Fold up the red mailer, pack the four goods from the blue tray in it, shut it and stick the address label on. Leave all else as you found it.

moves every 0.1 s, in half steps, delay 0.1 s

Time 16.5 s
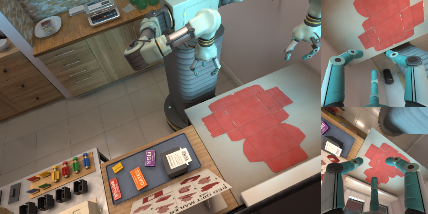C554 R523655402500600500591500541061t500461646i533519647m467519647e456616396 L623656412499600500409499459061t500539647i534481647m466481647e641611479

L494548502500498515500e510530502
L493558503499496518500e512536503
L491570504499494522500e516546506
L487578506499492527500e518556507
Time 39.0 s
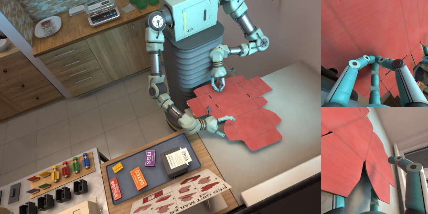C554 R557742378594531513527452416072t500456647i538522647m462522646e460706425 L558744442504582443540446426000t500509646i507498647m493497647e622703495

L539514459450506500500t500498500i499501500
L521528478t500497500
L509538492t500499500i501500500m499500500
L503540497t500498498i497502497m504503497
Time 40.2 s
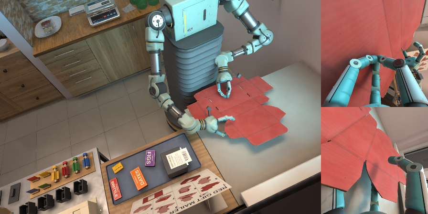C554 R557742378594531513527452417072t500456647i538522647m462522646e460706425 L566750433503559420538425446002t500514647i505504643m493500645e629700502

R508494508493494499500t500505500i496497500m504498500 Lt500495498i500493501
R517492519476482495500
R524484531457470492500t500505500i496497500m504498500 Lt500496498i501492501
R521476539442462488500t500506500i495498500m504498500 L501516497499500503500
R514466542434458483500i495498500m504498500 Lm504500499
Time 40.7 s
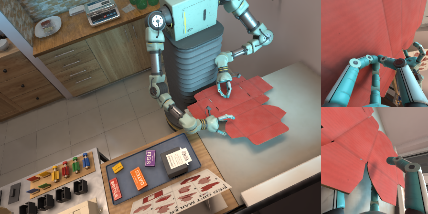C554 R558741380594531516532443424063t500461647i535520647m466520646e462706425 L566750433503559420538425446002t500514647i505505643m493500645e629700502

R506460543430456480500i496498500m504498500 Lt500496498m504500499
R499460544429456478500t500509498i489493497m512493497
R494462546429456477500t500518494i479487492m522488492 Lt500496498i501490502
R491466550428456475500m520489492
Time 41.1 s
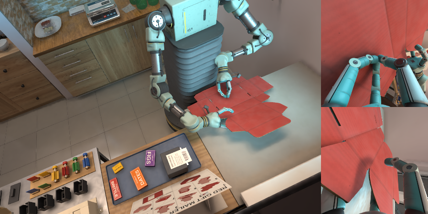C554 R560736386592530526539418457051t500467647i529517646m470517646e463707425 L566749433503559419538425447004t500515647i505506642m494502645e629700502

R486470554427456473500t500509497i491495497m510495497
R483474556430456474500t500503500i501501502m502500501 Lt500496498
R479480562430454474500t500500502i505503504m497502503 Li502489502
R476484565430456474500t500500502i506503504m496503503 L503518497
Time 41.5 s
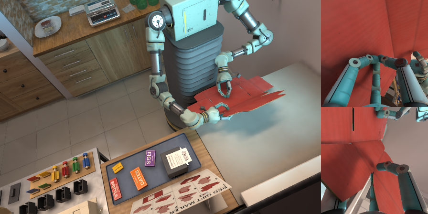C554 R558732394589529536532405500019t500479643i513507641m485508641e461708427 L566749433503559419538425447004t500516647i505506641m493502645e629700502

R474492570430458474500t500493502i511506504m490506504 Li502488503m503499499
R472502571429462472500t500487501i513508503m487508503
R475508563434470474500t500488501m490506502
R482508545455482482500t500494500 Lt500497499
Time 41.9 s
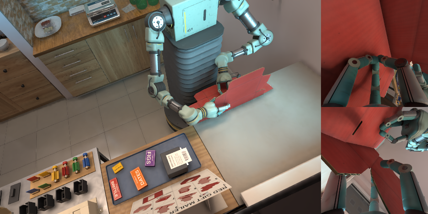C554 R554730404584533543514410541042t500467647i524513646m476513646e458710431 L566750432503559419538425446003t500515646i505505641m494500645e629700502

hold
R494504511490496498500t500501499
Rt500503499
R496504506t500504499
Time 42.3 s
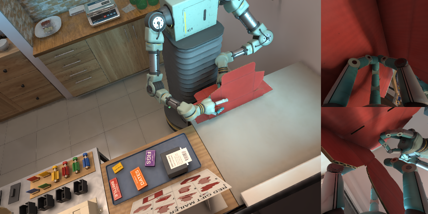C554 R552731408584534543503419559055t500461647i529517647m471516646e455713435 L566750432503559419538425446002t500515646i505505641m494500646e629700502

Rt500504500
Rt500505500
R501498502500500500500t500506500 L500498500500500500500
hold
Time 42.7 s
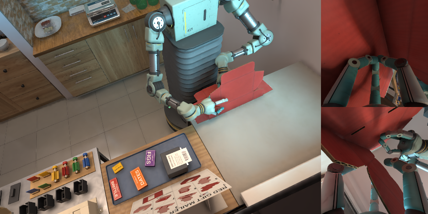C554 R552731409583535543503420560054t500462647i529517647m471517646e455713435 L566750432503559419538425446002t500515646i505505641m494500646e629700502

Rt500506499
Rt500506499
R500498504 L501502502
Rt500505499
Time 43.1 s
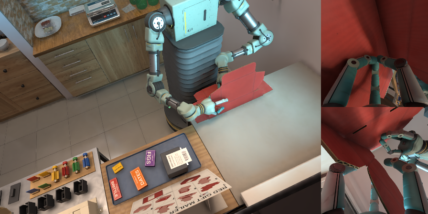C554 R552731408583535543502420560052t500465647i529517647m471517646e455713435 L566750432503559420538425446001t500514646i506502642m494499646e629700502

R497502508497500499500 L501508502t500498499
R490508517489496496500t500504499 L503516501499500503500
R483516531474492491500 L504522500
R478524545455486487500
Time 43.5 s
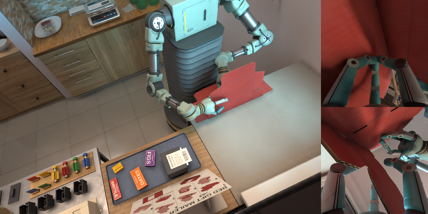C554 R552731409584535542502421561052t500466647i529517647m471517646e455713436 L566750432503559419538425446001t500513646i505502641m493499646e629700502

R476532550441480484500 L504520500499500503500
R476538550433476486500
R479538542439476490500 L504518498
R485526526457482492500t500502499
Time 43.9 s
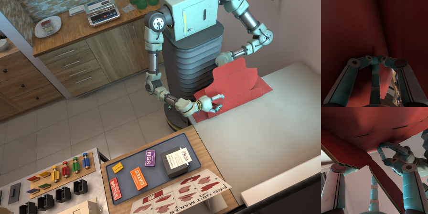C554 R549735415583539540490441580051t500468646i529517647m471517646e452717443 L566750433503558419538424447002t500515646i504504641m493500646e629700502

Lt500497499
Rt500501499
hold
Rt500501500
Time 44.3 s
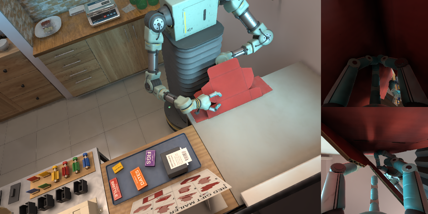C554 R547737418582543538481457588051t500467646i529517647m471517646e451718446 L566750433503558419539425447002t500515646i504505640m493500646e629700502

R497500499508504503500
R503490488527512506500t500501500
R510480474549520512500
R518470457569526518500t500501500e518478451
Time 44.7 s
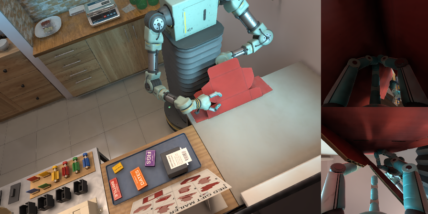C554 R548737418582542539484452586051t500467646i529517647m471517646e451718446 L566750433503558419539425447002t500515646i504505641m493500646e629700502

R524466446581526526500t500499500e526468434
R529468435588526532500e536460421
R530474428589528535500e539456420
R531484426587534534500
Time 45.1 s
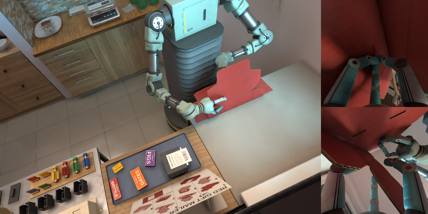C554 R551732410583535544503420559051t500467646i529517647m471517646e454714437 L566750433503558419538425447002t500515646i504505641m493500646e629700502

R532492427582540532500t500499501
R528500433574544529500t500499501
R514504442559538525500
R481504452534526522500
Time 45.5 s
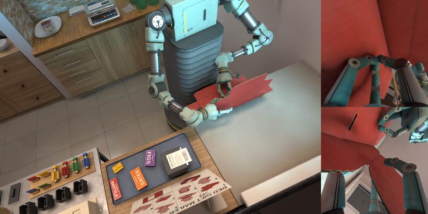C554 R556731398586530541526405517052t500466647i529517647m471517646e459709428 L566750433503559419538425447002t500515646i504505641m493500646e629700502

R449502459511514521500
R425500463496506521500
R416498467489500520500
R412498468487498521500
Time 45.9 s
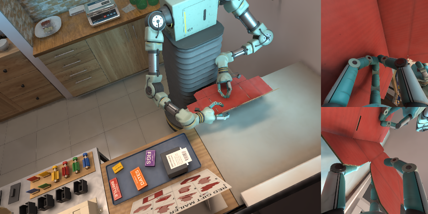C554 R551732392586536536536407506052t500466647i529517647m471517646e456706425 L566750433503558419539425447002t500515646i504505640m493500646e629700502

R414496478488502518500t500499499i501500500m499501500 L504510500
R426494506491514515500 L507496506499498503500
R436490534495526509500i502501500m498501500 L512480508503496503500
R444486557496536506500t500499500 L515468509511498506500i503490503m503501498
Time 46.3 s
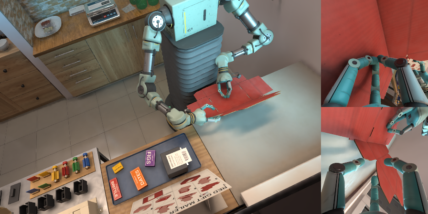C554 R536732389583547531546412510053t500465646i530517647m470517646e445702424 L566750433503559419539425447001t500514646i504503641m493499646e629700503

R446482567495540504500t500498500i502501500m498501500 L515462504523504512500
R447482573494542502500 L513462494537510519500t500490496i492500495m512507492
R447482573496542502500t500498500i501501500m498501500e405504598 L511466484549514522500t500481489i480510484m523513482
R448484571496540502500i501501500e415502600 L508470479556518524500t500477485i475513477m528515475
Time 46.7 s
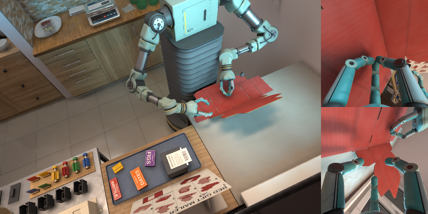C554 R528730398586550512550414502058t500463646i532518647m468518646e427703437 L569746433497569427542435437000t500510645i505495643m495500645e633695501

R449484568496540502500t500499500i501501500 L507472477560518526500t500485490i483509486m521511483
R451484567496538502500i501501500m499501500 L509474476561518526500t500492495i492504494m514507490
R455482563496536502500t500499500i501501500m499501500 L509474476562518527500t500499499i500500501m506502496
R461484556497532499500 L509474476560518526500t500503501i505498503m501498500
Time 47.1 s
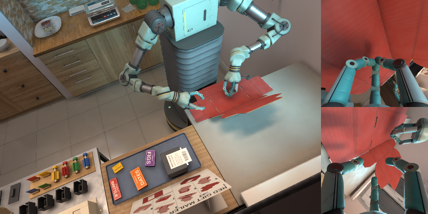C554 R520728408585551492551414493060t500462646i533519647m467519646e414703453 L570743430482586453542464417000t500509644i503496641m494500645e640678490

R469486544497526499500i501500500 L507474477552516525500t500503501
L504478483
R491494515 Lt500493496i492505495m510505493
L499494498t500482489i480511484m521511482
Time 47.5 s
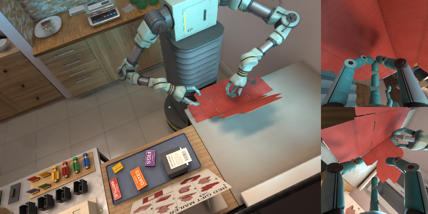C554 R515726414584551480549414487061t500462646i533519647m467519646e409703465 L570740427469592478537491408003t500512645i508494643m494498645e642663481

Lt500478485i475514477m526514475
R499498503 Lt500486491i483509486m519510484
Lt500493496i491505494m512505492
Lt500500501i499501500m504500498
Lt500504502i503498503m499497501
R499500503 L501498502
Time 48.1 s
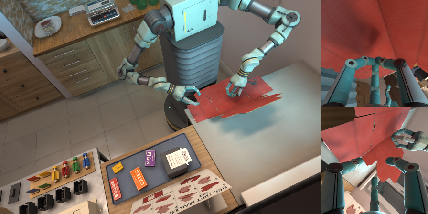C554 R515726414584551480549414487061t500462646i534519647m467519646e409703467 L570740427468593480537493407000t500509643i505496641m494499644e641662479

hold
R499500503 Lt500493496i492505494m510504494
Lt500482490i480511484m521511484
Lt500476485i474515476m527515475
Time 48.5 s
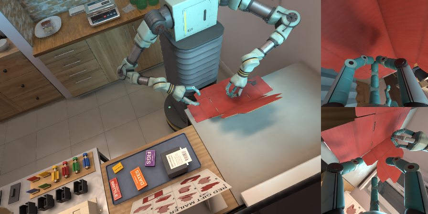C554 R515727414584551480549414487061t500462646i534519647m467519646e409703467 L570740427468593480537493407001t500511644i507495643m494497644e641662479

Lt500483490i480511483m521512482
Lt500491494i487507490m514508489
Lt500497498i495503497m507503496
Lt500503501i502499502m499499501
Lt500504502i503499503m498498502 B498501500
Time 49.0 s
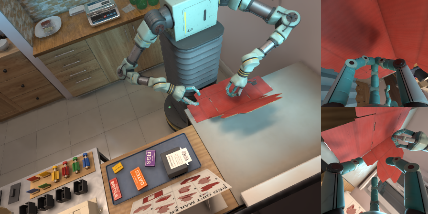C554 R515727414584551480549414487061t500462646i534519647m467519646e409703467 L570740427468593480537493407000t500508643i506497642m494498644e641662480

Li502499502 B489504497
Lt500498500i498501499m502501499 B475508494
L500494511500500500500t500486493i484509489m516509488 B461513491
R498492516 Lt500477486i473515478m527515476 B451517489
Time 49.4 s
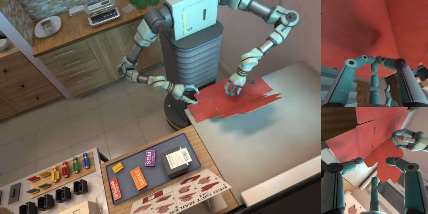C554 R513727419583551479549414486062t500462646i534519647m467519646e407703473 L569741432467593481536494407001t500510644i507496643m493497645e641662484

Lt500479486i474515478m526515476 B445519487
Lt500486491i482510486m519511485 B445518487
L500502496t500492495i490506493m512507492 B450517488
Lt500499499i498502499m504503498 B460514491
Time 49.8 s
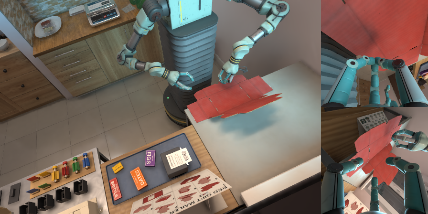C554 R507726446583551476548414485062t500462646i534519647m467519646e404703500 L564739456467593482533493406000t500507643i505498642m494498643e638662502

Lt500503501i503499502m498500501 B473509494
B487504497
hold
Lt500496499i495503498m504502498
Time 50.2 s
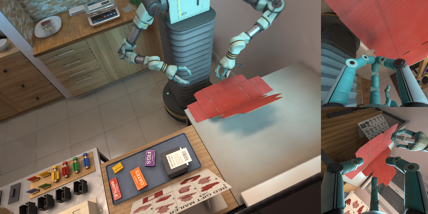C554 R505726456582551474548414484062t500462646i534519647m467519646e403703514 L562740465467593482531493405002t500511645i508497644m492497645e636662512

Lt500486492i482510488m517510487
Lt500478485i473515476m527515475
Lt500482489i478512482m523513481
Lt500489494i485508490m515508490
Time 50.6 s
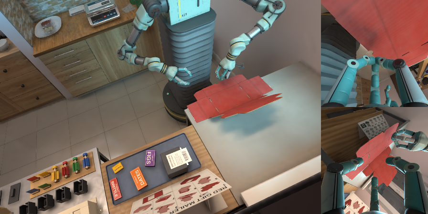C554 R505727455582551475548414484062t500462646i534519647m467519646e403703514 L562740464467593483531494405000t500508643i505498642m494499643e636662512

Lt500496498i493504496m507504496
Lt500502501i502499501m499500501
Lt500502501m499500501
Lt500501500
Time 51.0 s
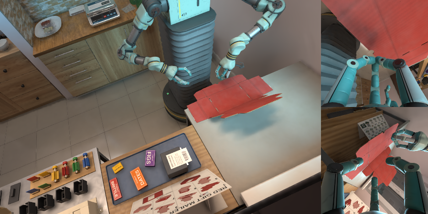C554 R505727455582551475548414484062t500462646i534519647m467519646e403703515 L562740464467593483531493405000t500510645i507498644m493498644e636662512

hold
Lt500491495i489506493m510506492
Lt500481488i477513482m523513481
Lt500477484i472516475m528516474
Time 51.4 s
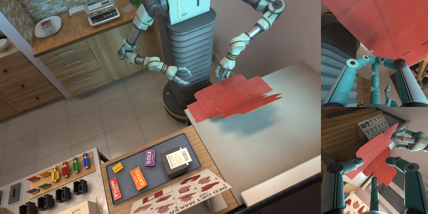C554 R505727455582551475548414484062t500462646i534519647m467519646e403703515 L562740465467593483531493405000t500509644i505498643m493499644e636662512

Lt500483489i479512483m521512482
Lt500490494i487508491m514508490
Lt500496498i495503497m506503497
Lt500502501i502499502m498499502
hold
Lm499500500e500510504
Le499536518
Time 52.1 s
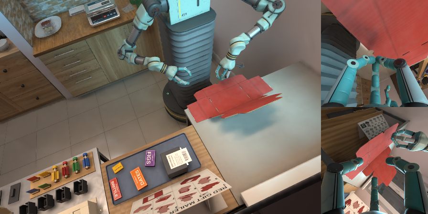C554 R505727455582551475548414484062t500462646i534519647m467519646e403703515 L562740464467593483531493405001t500511645i507498644m492499645e636662512

Lt500489495i488507492m513507491e498558529
Lt500479488i476513481m525513480e494572535
Lt500478486i475514478m527514478e490576537
Lt500485491i482510486m519510486e484578538
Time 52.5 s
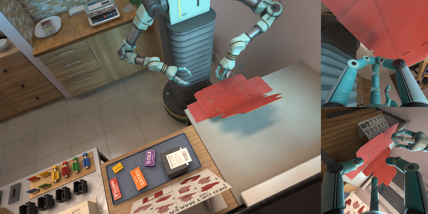C554 R505727455582551475548414484062t500462646i534519647m467519646e403703515 L562740464467593483531494405000t500508644i504498643m494500643e636669516

Lt500492495i490506493m512505493e479578537
Lt500499499i498502499m504500499e475578537
Lt500502500i502500501m500498501e469576535
Lt500501500e464576533
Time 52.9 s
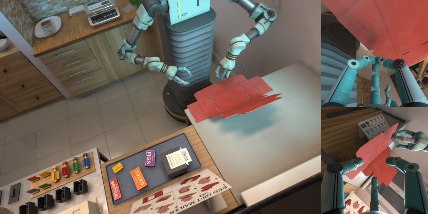C554 R505727455582551475548414484062t500462646i534519647m467519646e403703515 L562740464466593483531494405000t500510644i505498644m493499644e633680522

Le460576533
Lt500495498i494504496m507502496e454574531
Lt500484491i482510486m518509486e455566526
Lt500480488i478513480m523512480
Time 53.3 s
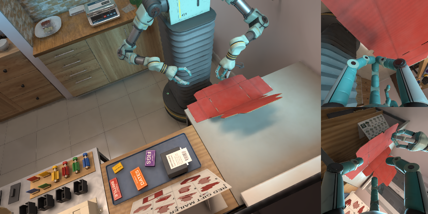C554 R505727455582551475548414484062t500462646i534519647m467519646e403703515 L562740464466593483531494405000t500510644i506498644m493498644e628692527

Lt500488493i486508489m515508489
Lt500495498i494504496m507503496
Lt500502501i502500502m499499502
Li502500501m499499501
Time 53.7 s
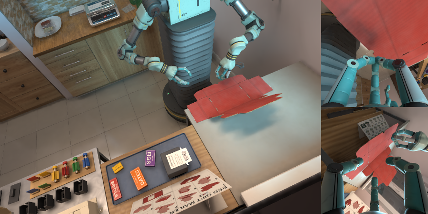C554 R505727455582551475548414484062t500462646i534519647m467519646e403703515 L562740464467593483531493405000t500509644i506498643m494498644e624697529

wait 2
Lt500495497i494504496m507504496
Re488486481 Lt500485491i482511486m520511486
Re477470467 Lt500476484i473516475m529516474
Re467456453 Lt500482489i479512482m523512482
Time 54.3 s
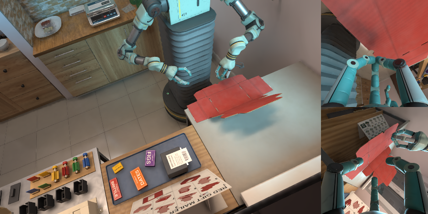C554 R505727455582551475548414484062t500462646i534519647m467519646e402703514 L562740464467593483531493405000t500509644i506499643m494499644e624697529

R501498502e468452451 Lt500489494i486508490m515507490
R521512513499500498500e490478463 L512500477t500496497i494504496m507503496
R551536526499498494500 L527502442500498500500t500502500i502499501m499499501
R585562544498496490500 L545504402500496500500
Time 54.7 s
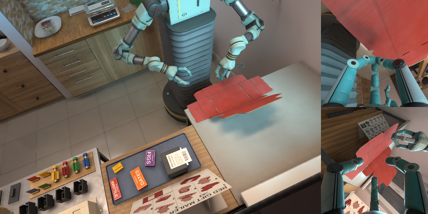C554 R506727455582551475548414484062t500462646i534519647m467519646e398696508 L562740464467593483531493405000t500509644i506499643m494499644e624697529

R609580555498494486500 L556506373500494500500e465484430
R625590561497494484500 L564508357500494500500t500498499i498501499m502500499
R631594565497494484500 L566508351500494500500t500488494i486508490m515508490
R623596562498496486500 L558514368t500479487i476514479m525513478
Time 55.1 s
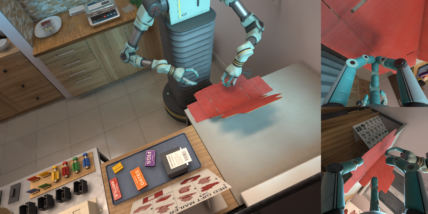C554 R520738462586545476543411486062t500462646i534519647m467519646e409708512 L569741447467593482533494406001t500511644i508498644m493498645e620695520

R612596556499496487500 L548522394497494499500t500481488
R587596540 L531534432497496499500t500488492i485509488m516509487
R564594527498498494500e555520467 L519542463t500495497i492505495m508504495
R546576502 L507542486t500501500i501500500m500499500
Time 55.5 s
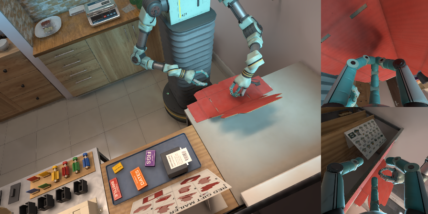C554 R538753470590538478536408487062t500462646i534519647m467519646e424718516 L577745428467593482535494407000t500508643i506499642m495498643e612691508

R538552477 L503538497t500503501i503499501m498498501
R530508469500500504500 L500526500t500502501i502500501
R520464476502500510500 Lt500499500i499501500m501500500
R513430484501500517500 Lt500489495i487507492m515508490
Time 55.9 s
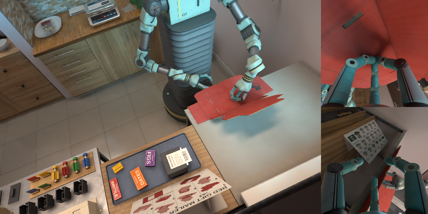C554 R545763469590537478535407488061t500462646i534519647m467519646e431720509 L578750426467593481536493407001t500510644i507499643m493497644e609692506

R507412482502500525500 L499512507t500479488i476513481m526515478
R509408470504500533500m498503500 Lt500476485i472515477m529516474
R511410456506498539500 Lt500476485m528515475
R516418441509496546500m497505501 Li472514478m529515476
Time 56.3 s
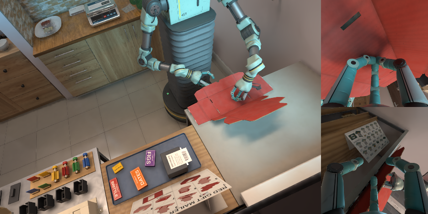C554 R547753467586547479545412487060t500461646i534519647m468516646e435722514 L578749425468592479536492407000t500509643i505500642m495499643e609692506

R521428428513494551500m497506501e585484365 Lt500475485i472514477
R524442420518490557500 Li471514477m529515475
R525458413521484563500m497506500 Li471514476
R524476409522480565500 Lm530516473
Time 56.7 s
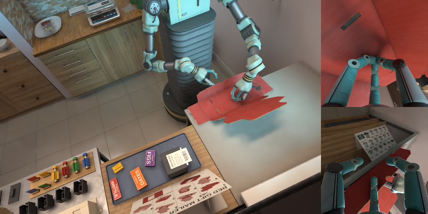C554 R549743458572567485565426482060t500461646i534519647m468518647e447721497 L579750425468592479536492407000t500508644i505500643m496499644e609692506

R524494411519482564500m496506500 Lt500475484i470515475
R518502431513488551500m495505500
Lm530517473
R502500480m493503501 Lt500475484i469515474m531517473
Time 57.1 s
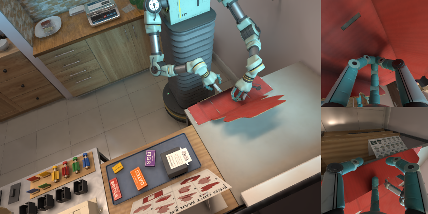C554 R553742445548588499586452483060t500461646i534519647m469520646e462710473 L579750425468592479536492407000t500508644i505500644m496498645e609692507

hold
Rm491503502 Lm531517472
Rm490502502
R492494512498502490500m490502502
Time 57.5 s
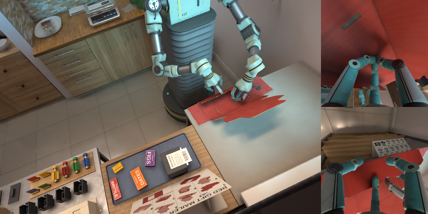C554 R553742443542591501589458483060t500461646i534519647m470521646e466707469 L579750425468592479536492407000t500508645i505500644m496498646e609692507

R485486535493504475500m490501501
R475486559488510457500m491501501e421560589
R471492574481514447500e406574630
R470506581480518443500
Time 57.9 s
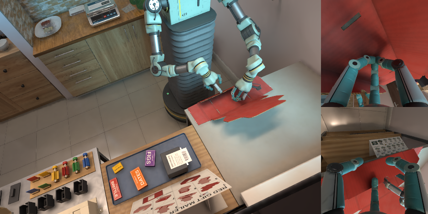C554 R553741445548587499586452483064t500461646i534519647m464522647e460711474 L579750425468592479536492407000t500508645i505500644m496498646e609692507

R472518580480516443500m498499500 L498514510
R475508563483512455500m500498500 L498494510
R483486542m502498500 L498466510
R488458523m505498499 L499428507
